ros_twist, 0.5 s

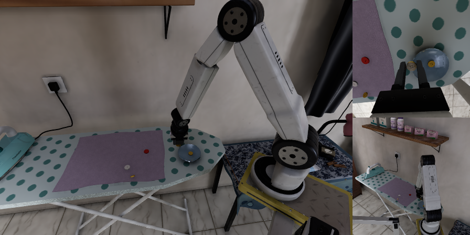R 485 -28 922, 21 -22 -95, -74 -67 -1, 23. Camera 163 411 1461, 49 -64 -60, -80 -61 0

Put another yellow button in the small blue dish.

twist: {linear: {x: -0.100, y: -0.003, z: -0.034}, angular: {x: 0.01, y: 0.03, z: -0.27}}
gripper: {position: 0.021}
